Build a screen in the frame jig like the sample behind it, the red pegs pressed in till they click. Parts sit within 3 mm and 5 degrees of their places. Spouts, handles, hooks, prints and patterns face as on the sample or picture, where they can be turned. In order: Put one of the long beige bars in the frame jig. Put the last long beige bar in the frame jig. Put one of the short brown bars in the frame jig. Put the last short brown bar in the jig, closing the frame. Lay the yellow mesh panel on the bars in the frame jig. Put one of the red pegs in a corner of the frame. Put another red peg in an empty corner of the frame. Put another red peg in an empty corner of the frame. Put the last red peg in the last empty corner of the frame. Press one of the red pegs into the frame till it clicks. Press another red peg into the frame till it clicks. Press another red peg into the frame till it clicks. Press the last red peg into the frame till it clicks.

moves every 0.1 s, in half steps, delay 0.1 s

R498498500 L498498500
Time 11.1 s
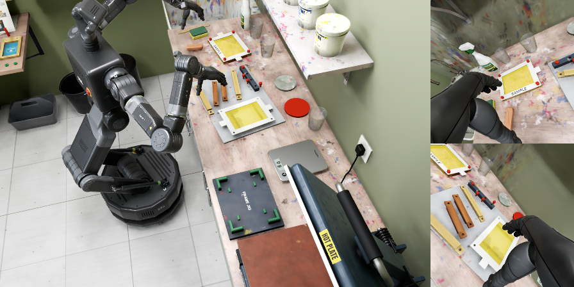C552 R482786553500600500581500559096t515488623i521606624m504606625r487607622l472604602e441787482 L461776656500600500419500441096t515512623i521394624m504394625r487393622l472396602e382751691

R498492500 L498492500e507506496
R496476501e505492505 L496476501e515516495
R496458501e508478508 L496458501e520516489
R497446503e508466510 L496448501e523508485
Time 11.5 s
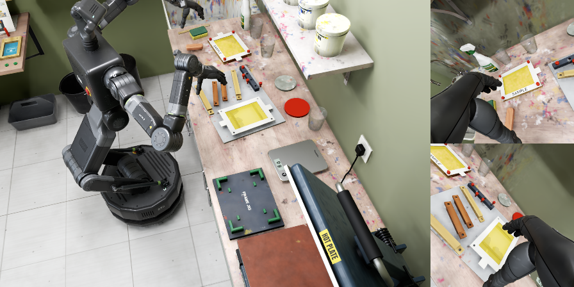C552 R482783552500600500581500559096t515488623i521606624m504606625r487607622l472604602e442785482 L461773656500600500419500441096t515512623i521394624m504394625r487393622l472396602e383752690

R498444502e506458507 L498446500e522500481
R498446502e506460507 L498448500e520498479
R498458502e504474509 L498460502e518500482
R498476502e507492513 L498478502e518514482
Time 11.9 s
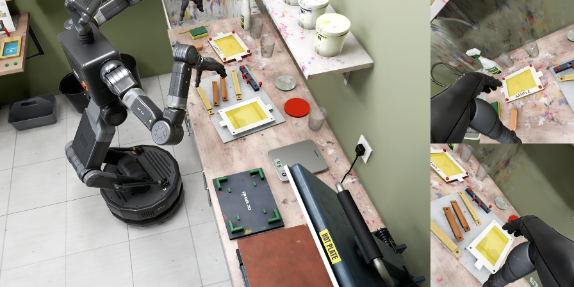C552 R482772552500600500581500559096t515488623i521606624m504606625r487607622l472604602e443777483 L461762656500600500419500441096t515512623i521394624m504394625r487393622l472396602e387753687

Le513522485
hold
hold
hold
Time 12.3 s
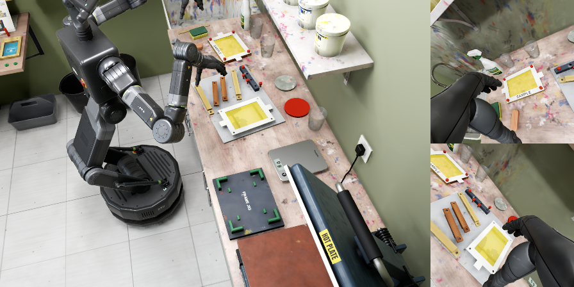C552 R482771553500600500581500559096t515488623i521606624m504606625r487607622l472604602e444776485 L461761656500600500419500441096t515512623i521394624m504394625r487393622l472396602e390756685

L496496501
B500499499
B500494495
B499486488
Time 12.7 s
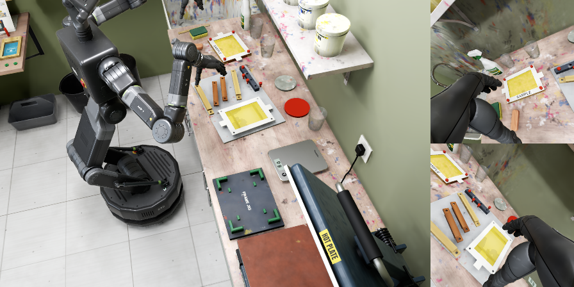C552 R482771552500600500581500559096t515488623i521606624m504606625r487607622l472604602e444776485 L461761656500600500419500441096t515512623i521394624m504394625r487393622l472396602e390756685

B497475480
B496466472
B496457465
B495451459
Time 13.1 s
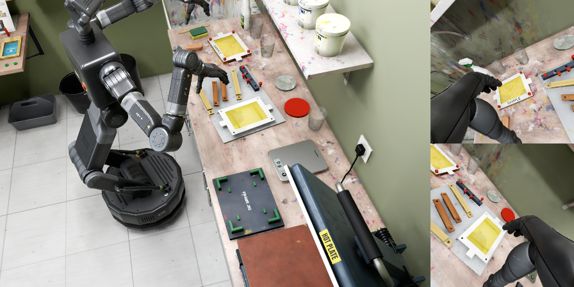C552 R485771535500600500584500554096t515488623i521606624m504606625r487607622l472604602e443776473 L471761640500600499416500446096t515512623i521394624m504394625r487393622l472396602e399755675

B494447456
B493444453
B493443453
B493445454
